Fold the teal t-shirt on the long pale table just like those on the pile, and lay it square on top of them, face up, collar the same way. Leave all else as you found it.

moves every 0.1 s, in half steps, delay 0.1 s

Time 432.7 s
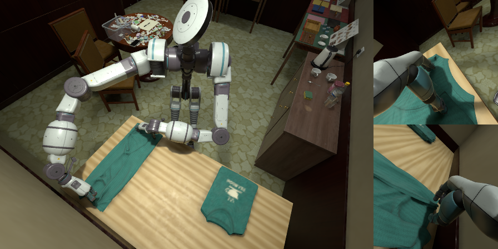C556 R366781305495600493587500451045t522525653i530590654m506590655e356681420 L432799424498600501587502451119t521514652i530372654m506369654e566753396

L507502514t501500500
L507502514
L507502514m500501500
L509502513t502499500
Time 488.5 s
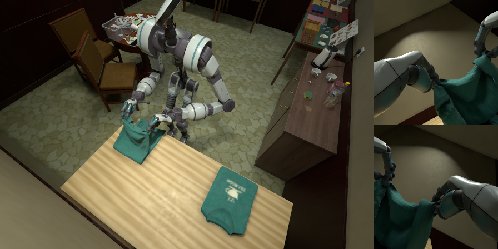C556 R402756430476533409492406468000t521555650i533571653m506571653e439784596 L445755405434533432523594524000t508437647i530446649m507424657e594773488

R521546539491498501500 L519544538493500507500
R521548534493498500500 L520546537495500506500
R521548534494500502500 L520548537493500505500
R518550534494500502500 L519550535493500505500
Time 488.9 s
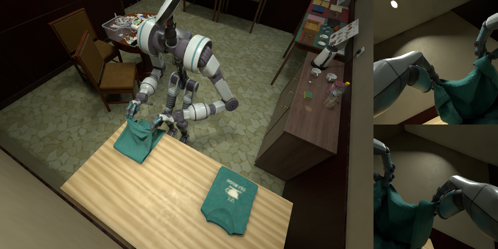C556 R406764438476526407493404474000t521555650i533571653m506571653e441780605 L449763413433526431518596519000t508437647i530446649m507424657e601769487

R518548534494500502500 L520550533493500505500
R520550533494500502500 L520550533496500505500
R520552533494500502500 L519550531498500504500
R520550530 L521548527497500502500
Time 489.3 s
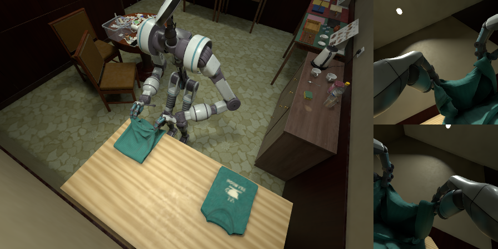C556 R410774445476522406494402479000t521555650i533571653m506571653e444777611 L453773421432521430515598515000t508437647i530446649m507424657e604766486

R520544525496500501500 L523546523497500502500
R518538519496500501500 L524538518497500502500
R514534517 L521532513497500502500e506496505
R511524512 L516524509
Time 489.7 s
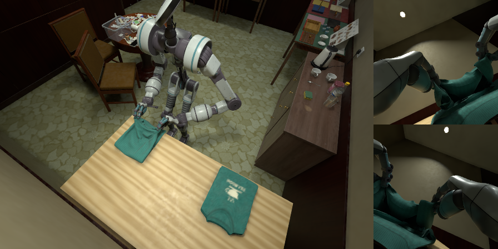C556 R414783450475519405495402482000t521555650i533571653m506571653e446775614 L457782426432519429513598513000t508437647i530446649m507424657e606765486

R508520509498500501500 L512520507
R505508504 L508510504
R501504502500498500500
R500500500
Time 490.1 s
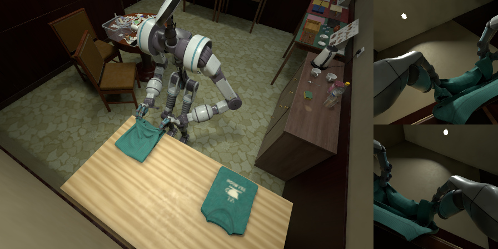C556 R415787452475517405496401483000t521555650i533571653m506571653e446774614 L460786427432517429512598512000t508437647i530446649m507424657e607764487

hold
hold
hold
R502504503 L502504503
R506508508 L506506505
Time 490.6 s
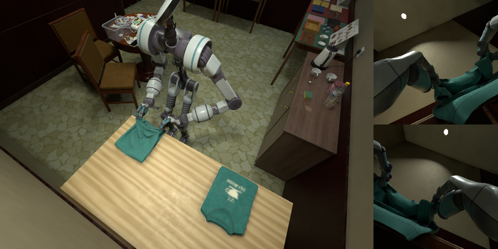C556 R415787452476518405495402483000t521555650i533571653m506571653e445774615 L460786427432518429512598512000t508437647i530446649m507424657e607764487

R509512513 L510512510
R510514518 L513514513
R511516519 L515516514499502503500
R511516519 L515514514
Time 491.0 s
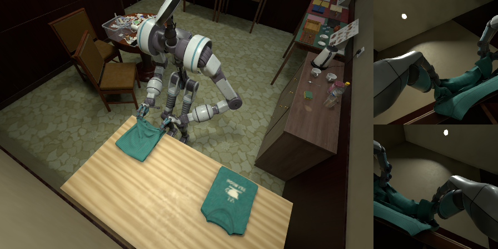C556 R417789454476518405495402483000t521555650i533571653m506571653e446773616 L462788429432518429513598512000t508437647i530446649m507424657e607764487

R511514517 L512516514
R510516518 L512514514
R508514516 L511514512
R506510513 L508510509
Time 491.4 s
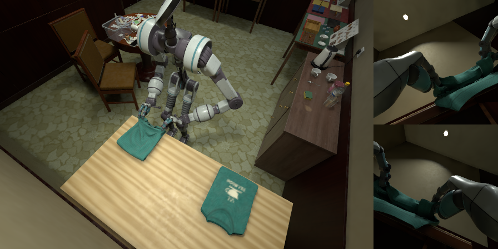C556 R419792458476518405495402483000t521555650i533571653m506571653e447772618 L464791432431517430511599512000t508437647i530446649m507424657e609763487

L503506505
R501502502
hold
hold
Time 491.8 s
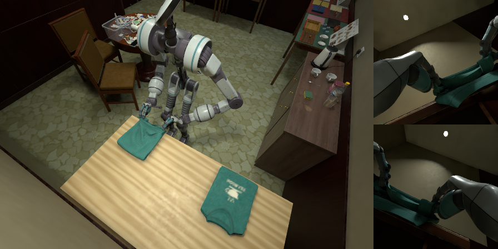C556 R420793460476518405495402483000t521555650i533571653m506571653e448771619 L465792433431517430511599512000t508437647i530446649m507424657e609763488

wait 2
R500498500t505526487i496479491 L500498500t516478489i499508495m500518491
R500496500t503512495i497489496m500497498 L500496500t513493497i500498500m500510495
R500494500t502491501i497503499m500507500 L500496500t514516505i501481504m499499497
Rt502479503i498511501m500512501 L501496502t514530507i501473505m500493498
R501496502t502476503i499513501m500512501 L501494502t515533507i501470506m499493498
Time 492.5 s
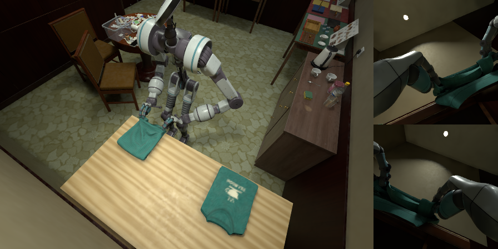C556 R420793459476518405495402483000t520554650i531572654m506572653e448771619 L465792433431517430511599512000t508438646i529444649m506423656e609762488

R501496502 L500494500t511526504i500479503m500493500
R500494500t500493501i500504500m500502500 L499494498t502508501i500494501m500498500
R499494498t500500501i500499500 L500496500t499499500i500501500
Ri500499500 L500496500i500504500
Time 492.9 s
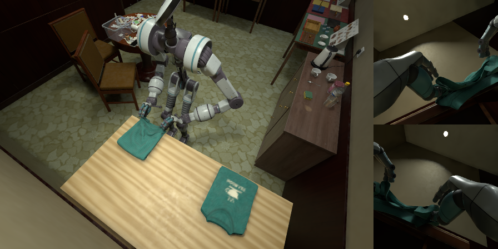C556 R420792460476518405495402483033t522531653i530584654m506584654e448771620 L465791433431517430511599512037t524472654i530413655m506416654e609762488

R500496500 L500496500
R501496502 L501494502t499499500
R503496505t500499499i500501500m500501500 L502496503t499500500i500499500m500499500
R504498509 L506498508i500499500
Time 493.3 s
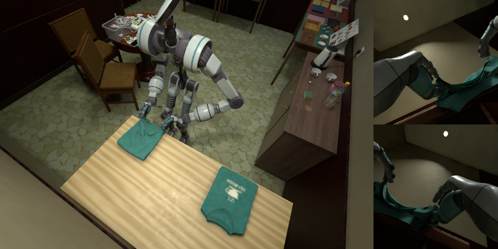C556 R420791460476518405495402483031t522532654i530583654m506583654e448771620 L465790433431517430511599512031t522468653i530417655m506417654e610762488

R505498514t500498500i500502500m500502500 L508500512t500501500i500498500m500498500
R507500517 L510500515
R509502520t500498500i500502500m500502500 L512502518t500502500e510492515
R512504525t500499500 L516502523i500499500m500499500
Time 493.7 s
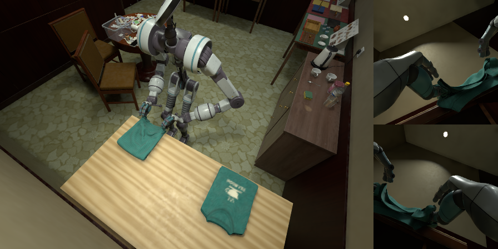C556 R421791462476518405495402483034t522531653i530585654m506585654e448769622 L467790435431517430511599512033t521468653i530415655m506415654e611761488

R513502530t500498500i500502500m500502500 L519504528
R515504533t500497500i500503500m500503500 L521504531t500504500i500496500m500496500
R516506535t500498500i500502500m500502500 L523506533t500501500i500499500m500499500
R518508534t500495500i500504500m500504500 L520508533t500504500i500496500m500496500
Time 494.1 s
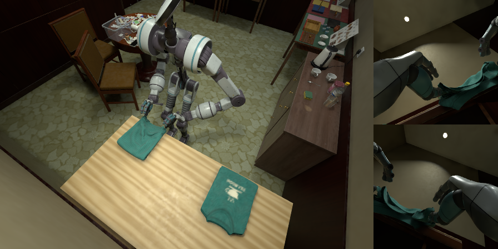C556 R423791468476518405495402483038t521529653i530587654m506587654e450765626 L470790440431517430511599512037t521470653i530413655m506413654e614758491

R520510533t500498500i500502500m500501500 L519508531t500501500i500499500m500499500
R517512529t500495500i500504500m500504500 L515510529t500504500i500496500m500496500
R514512524t500494500i500507500m500507500 L512512525t500507500i500494500m500494500
R510512518t500492500i500507500m500508500 L510512518t500509500i500491500m500491500
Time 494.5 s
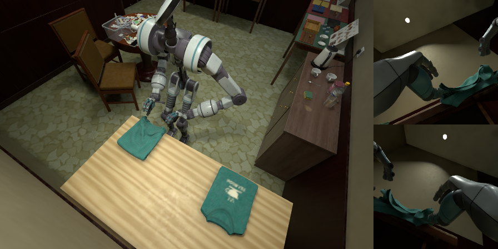C556 R427793474476518405496402483045t521525653i530591655m506590654e452762630 L474792447431517430512599512043t521473653i530410655m506410654e616756493

R506508513i500505500 L509510513
R505506507t500497500 L505506507
Lm500499500
hold
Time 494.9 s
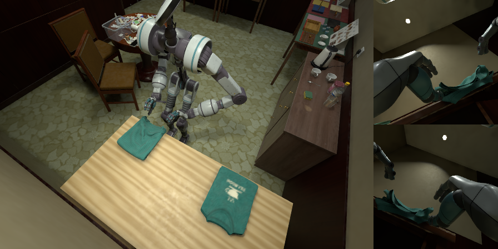C556 R428795477476518405496402483060t521518653i530598655m506598654e452760632 L476794450431517430511599512060t521482653i530402655m506402654e616756494

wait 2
Rt500497500i500504500m500503500 L500502500t501503500i500497500m500497500
R500502500t500494500i500507500m500507500 Lt501507500i500494500m500494500
R500504500t500490500i500510500m500509500 L498504501t500510500i500491500m500491500
R499506498t500489500i500511500m500511500 L498506501t500511500i500490500m500489500
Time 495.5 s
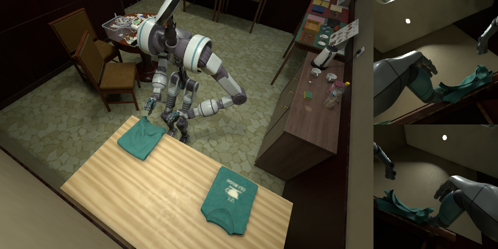C556 R429795477476518405496402483066t521515653i530601655m506601654e452760632 L476794450431517430511599512065t521485653i530399655m506399654e616756494

R501506497t500488500i500511500m500511500 L497508499t500511500i500489500m500489500
R501506497t500489500i500511500m500511500 L497508499t500511500i500489500m500489500
R501506497t500489500i500511500m500511500 L497508499t500512500i500489500m500489500
R499508496t500489500m500511500 L497508499t500512500i500489500m500489500
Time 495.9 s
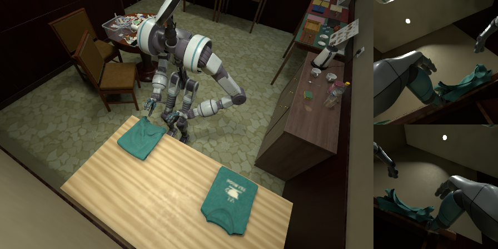C556 R429796477476518405496402483093t521501653i530615655m506615654e452761631 L475795450431517430511599512092t521498653i530385655m506385654e615757494

R499508496t501489499i500510499m500511500 L496508498t500511499i500490499m500489500
R498508494t501492499i500508499m500508500 L495508496t500507498i500493498m500491500
R500508493m500505500 L493510497
R500508493 L493510497
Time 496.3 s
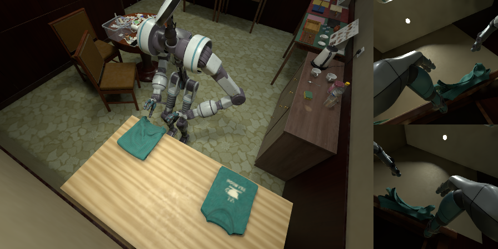C556 R428798476476517405496402483119t522488652i530629654m506628654e452762630 L475797449431517430511599512119t521513652i530372654m505372655e614758494

R500508493503500501500 L493508497e492508510
R499506491 L495506496e492508510
R498504489 L493506497e492508506
R498504489 L492506496e492508498
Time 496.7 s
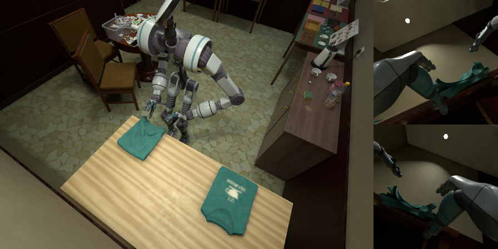C556 R428799474476518405496402482119t522486652i530629654m505630655e452763628 L473799449431516430511599512119t521514651i530376655m505370655e613760496

R498504487 L491506494e491508497
R498506487 L490506492
R499504484 L489506491
R499504484 L488506489
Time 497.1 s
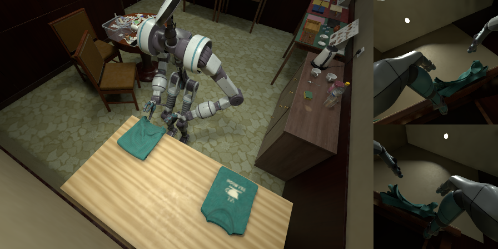C556 R428800472476518405496402482119t522486652i530629654m505630655e452765626 L472800448431517430511599512119t521514651i530376655m505370655e611761495

R496502483 L488504489
R496502483 L488502489
R493502483 L489500488
R493500483 L488500486
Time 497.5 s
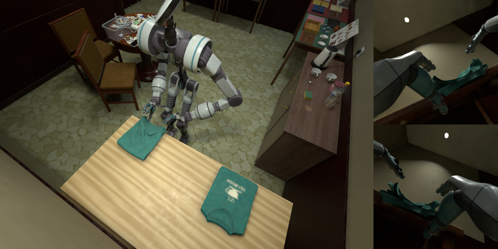C556 R427801469476518405496402482119t522486652i530629654m505630655e452767624 L469801445431517430511599512119t521514651i530376655m505370655e609763494

R493500483 L488500486
R493500483 L488500486
R492500481 L490500485
R492500481 L489500483
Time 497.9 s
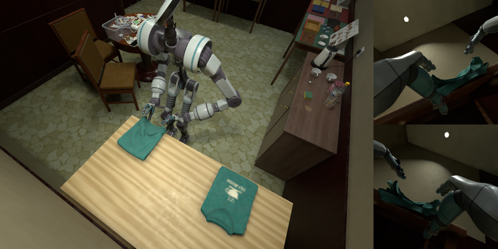C556 R426801465476518405496402482119t522486652i530629654m505630655e451769621 L467801443431517430511599512119t521514651i530376655m505370655e607764493

R492500481 L489500483
R492500481 L488500482
R491498480 L489500483
R489500481 L489500483
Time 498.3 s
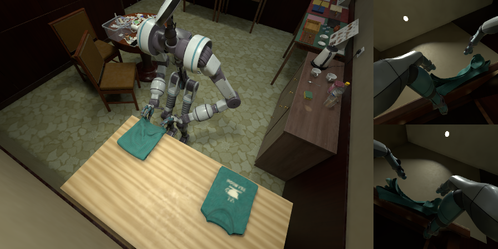C556 R424801461476518405496402482119t522486652i530629654m505630654e450771618 L464801439431517430511599512119t521514651i530376655m505370655e606766492

R492500484 L490500485
R493500486 L490500485
R494500487 L492500488
R493500490 L493500490
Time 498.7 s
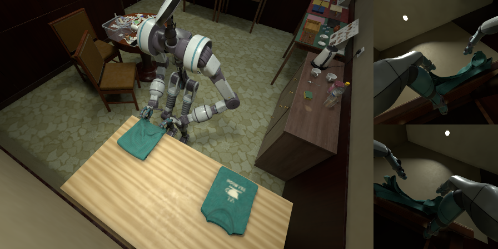C556 R423801458476518405496402482119t522486652i530629654m505630654e449773616 L462801436431517430511599512119t521514651i530376655m505370655e604767490

R494500492 L495500493
R495500493 L497500495
L498500497
Le497502509
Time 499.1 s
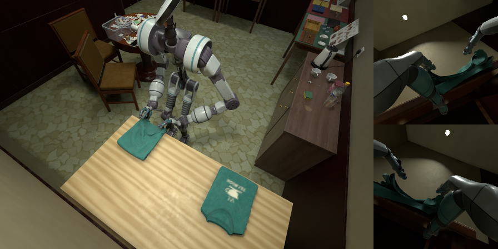C556 R421801456476518405496402482119t522486652i530629654m505630654e448774614 L461801435431517430511599512119t521514651i530376655m505370655e603767489

hold
hold
hold
hold
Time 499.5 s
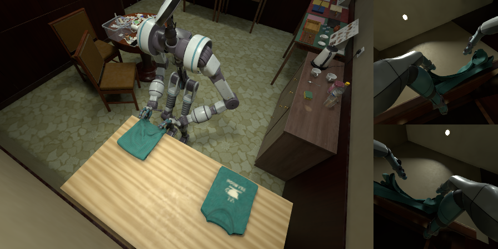C556 R421801456476519405496402482119t522486652i530629654m505630655e448774614 L461801434431517430511599512119t521514651i530376655m505370655e603768490

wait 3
Rt500503501i500498501m500497500 L502500499501498497500t500497502i500498500m500504500
R503502501503500498500 L503502501502498496500t500494502m500501500
R503504501t500505501i500497501 L501502502504500495500t500487503i500503501m500503500
R501504502504500499500i500499500m501500500 L501504502504500495500t500498500i500501500
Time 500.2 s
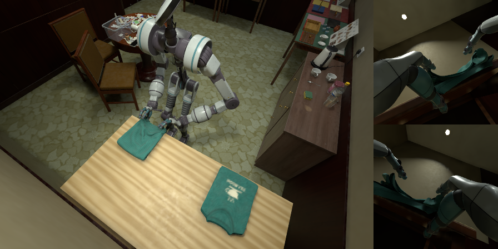C556 R421801456476519405495402481119t522488652i530627654m506628654e449774614 L461801434432518429513598513117t521510653i530374655m505372655e603767491

R500504500t499511503i499494502m500497501 L502504499t500499500i500504500m500505500
R500504500504500499500t499502500i500498500m500497500 Lt500502499i500501499m500505500
R500504500t500503500i500496500m500495500 L500502500502500499500t500498500m500505500
R499504503 L500504500m500505500
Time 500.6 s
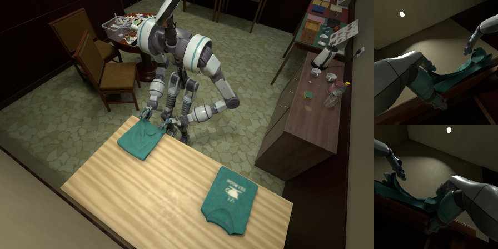C556 R422802456476522405495402479108t521496654i530623656m506625655e449774615 L462802434432521429515598515106t522506654i530382657m506376655e604767491

R499504503502500499500t500502500i500497500m500495500 L501504502502500499500t500496500i500498498m500505500
Rt500502500i500497500m500495500 L500504500502500499500t500499500m500501500
R500502500504500499500t500504500i500497500m500495500 L502502499t500489501i499500500m500503500
R500504500i500497500m500496500 L502504499502500499500t500501500i500495499m500501500
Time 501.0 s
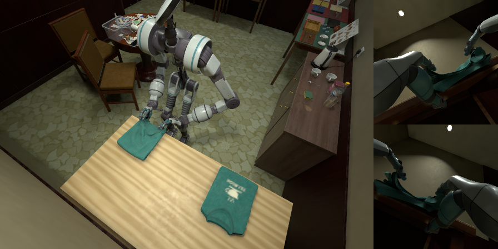C556 R422803456476523406494403478104t522496654i530620655m506621655e449773615 L462802434432522430515598515101t522502654i530381657m506381655e604767492

R500504500504500499500t500503500i500497500m500495500 L503504501502500499500t500498499i500500499m500505500
R498504501t500503500 L501504502502500496500t500500499i500505499m500505500
R498502501503500498500t500503500i500497500m500495500 Lt500498499m500505500
R498502501504500499500t500503500 L502502499502500499500t500496500i500505499m500505500
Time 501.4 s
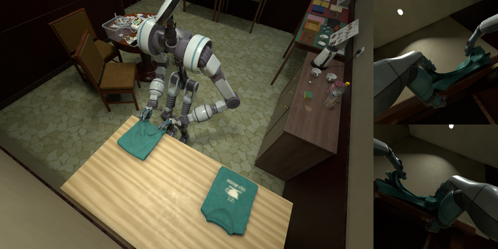C556 R422804456476526406494403475094t522501654i530616655m506614655e449773616 L462803434433524430517597517095t522499653i529382656m506385655e605766492

R500502500504502499500t500503500i500497500m500496500 L502502499502500499500t500495500i500507499m500505500
R500504500504502499500m500497500 L502504499503500498500i500499500m500501500
R501504502503500498500t500503500i500497500m500496500 Lt500486500i500505500m500505499
R499502503504500499500 L501502502503500498500t500499500i500502500m500503500
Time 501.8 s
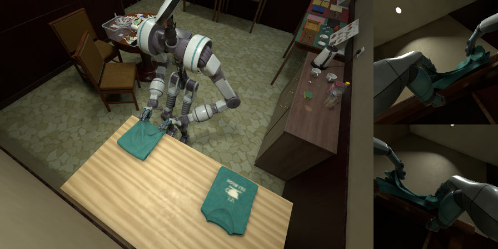C556 R422804456476529407493404472086t522505654i530613655m506610655e450772617 L462804434433526430518597518085t522494653i529388655m506390655e605766492

R498504501504500499500t500503500i500494500m500496500 L501502502502500496500t500498500i500507500m500505500
R498504501506500498500i500497500 L502502499502500496500t500501500m500503501
R500502500506500498500t500503500i500497500m500495500 L503504498503500498500t500497500i500504500m500505500
R501502502506500498500i500497500m500497500 L502504499503500498500t500496500i500504500
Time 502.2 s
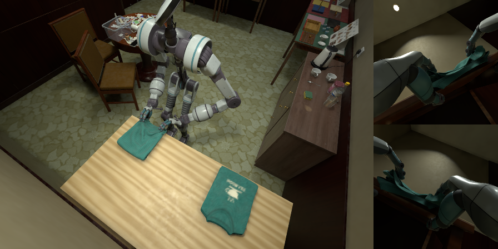C556 R421805457476532408492405469079t522507654i530608655m506606655e450772617 L463804434434528431520596520076t522490653i529392655m506395654e606765492

R500502500506500498500t500503500m500496500 L503504501503500498500t500496500m500505500
R498504501506500498500t500503500i500497500 L502502499502500496500t500496500i501504500m500503500
R498502501506500498500t500506500i500497500m500496500 L502500499502500496500t500496500i501504500m500504500
R499502503506500498500t500503500i500497500 L502500499503500498500i500504500
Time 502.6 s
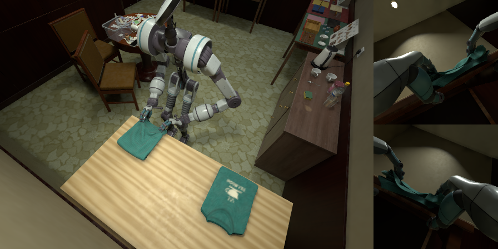C556 R421806457477536410491407465073t522510654i530605655m506602655e451771618 L463805434434531432522595522067t522485653i530397655m506400655e607765492

R498502501506500498500t500503500i500496500m500496500 L502502499505500497500t500496500i500505500m500504500
R498502501506500498500t500503500i500496500 L502504499504500495500i500505500
R498502501509500499500i500496500m500496500 L502502499504500495500t500496500i500505500m500505500
R500502500509500499500t500503500i500495500 L503502501505500497500t499500500i500501500m500501500
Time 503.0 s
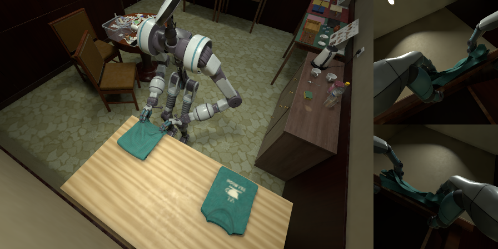C556 R421807457477540411490408461065t522514654i530601655m506598655e451770619 L463806434435534432524594524058t522481653i530402655m506403655e608764493

R500502500506500498500t500504500i500495500 L503502501505500497500t500491499i500507499m500504499
R500502500503500498500 Lt500499500i500502500m500502500
Rt500502499i500498499m500498499 Lt500498500i500503500
Rt500507499i500494499m500495499 Lt500502500
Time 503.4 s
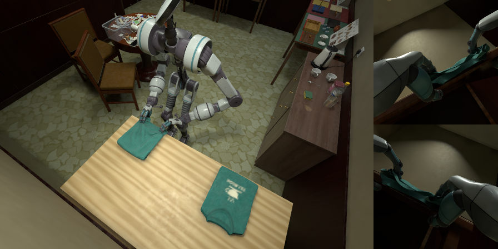C556 R421807457478544413489410457057t522519654i530596655m506596655e451770620 L464806434436538433526593527049t522475653i530406655m506406654e609763493

Rt499501500i500499500m500499500
Rt500502500i500498500m500499500
Rt500499500i500501500m500501500
hold
Li500502499m500502499
Rm499500500
Li500503499
hold
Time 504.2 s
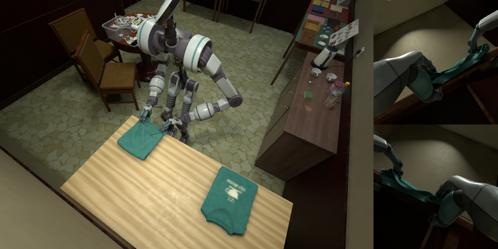C556 R421807457478545413489410457053t522522653i530595655m505595654e451770620 L464806434436538433526593527051t521477653i530406654m506406654e609763493

Li500502500
Li500501500
R501500502503500501500t500501500m501499500 L500500500502500499500t500497500i500503500m500503500
R501498502507500500500t500506500i500496500m501498500 L499496498505500497500t500496500i500502500m500501500
R501496502507500500500t500502500i500498500 L500494500505500494500t500501500i500499500m500500501
R501496502504500499500m500499500 L501494502504500495500t500499500i500502500m500503500
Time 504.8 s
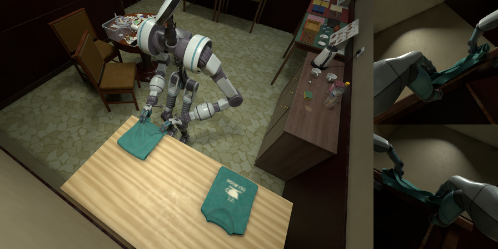C556 R421807458478547415489412454050t522524653i530594655m506595655e452769621 L463806434436540434528592529047t521475653i530407654m506407654e609763494

R501496504504500499500t500507499i500494499m500496499 L501496502503500498500t500496500i500504500m500505500
R501496504t500501500i500498500m500498500 L500496500503500498500t500496500
R501496502t500503500i500495500m500495500 L500496500503500498500t500496500i500504500m500506499
R501496502502500499500t500501500i500496500m500496500 L501496502t500497500i500504500m500506500
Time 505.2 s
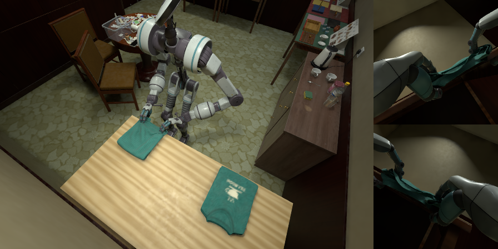C556 R421806458478549416488413452044t522528653i530591654m506592654e453768622 L464805434437543435530590531042t522472653i530409654m506410655e610762495

R501494502t500503500i500495500m500495500 L501494502502500499500t500497500i500504500
Ri500495500m500495500 L501494502503500498500t500497500i500505500m500505500
R502496503t500502501i500495500m500495500 Lt500497500i500505500m500505499
R502496503502500499500t500502501i500495500m500495500 L501496502502500496500t500497500i500505500m500505499
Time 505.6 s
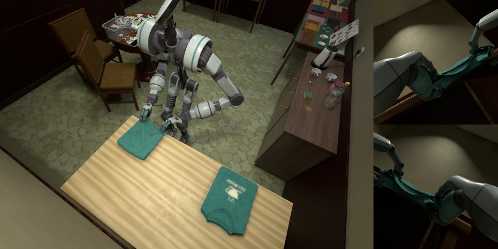C556 R422805459478550416488413452037t522530653i530587655m506588655e453768623 L464804434438545436531589532035t522469653i530413655m506415655e611761495

R502496503t500503501i500495500m500494500 L501496502t500496500i500505500m500505499
R499496503t500501500i500498500m500499500 L501496502503500498500i500506500m500505500
R499496503503500501500t500509498i500493499m500496499 L501496502503500498500t500496500i500506500m500505500
R501496502t499503499i500497499 L501496502503500498500t499496500i500506500m500505500
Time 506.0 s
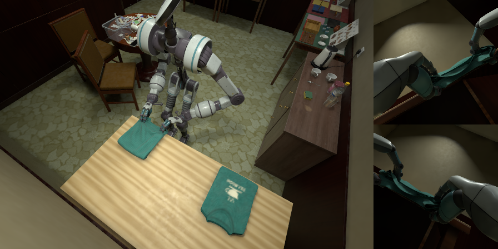C556 R422805459479551416488414451031t522532654i530583655m506584655e453767623 L464803435438547437533588534027t522465653i530418655m506418655e612760496

R501494502t499504500i500495500m500494500 L501496502i500505499m500505499
R501494502502500499500t500502501i500496500m500495500 L500496500503500498500t500499500m500502499
R501494502i500495500m500495500 L500496500t501490497i500510497m500506498
R501496502502500499500t500504500i500495500m500495499 L500496500502500496500t502481494i499516495m500509497
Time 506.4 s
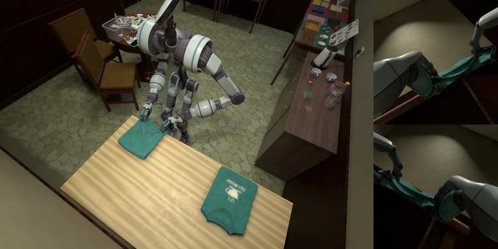C556 R422803460479552417488415450021t521537653i530578655m506579655e454766624 L464802435439549438534587535020t521462653i530422655m506421655e613759497

R501496502503500501500t500502499i500498499m500498499 L501496502502500496500t502477492i499518494m500510496
R499494503504500499500t501512496i500492497m500495498 L501496502
Rt502521493i500486495m500492497 L502498503502500499500t502483494
R501496502t502524492i499484495m500491497
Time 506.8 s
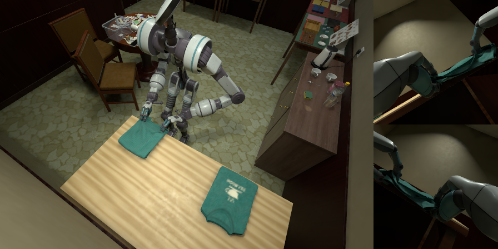C556 R422802460479554418487416448009t522545651i530573653m506575654e454766625 L464801435440551438536586536008t522454651i529426654m505425654e613759498

R502498503 L502498503t502483494m501507497
R503498505t502517494 L502498503i500516494m501508497
Ri500485495m501493498 L502498503
R502498503t502518493m501493497 L502498503t502483494
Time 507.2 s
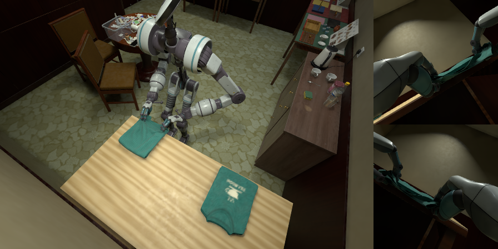C556 R423802461479554418487416448003t522549651i529572654m505573654e454765626 L465801436440551438536586536008t522453651i530426654m506426654e614758499

L501496502
R501498502t502519493i500485494m500492497
hold
Ri499484494
Li499517494
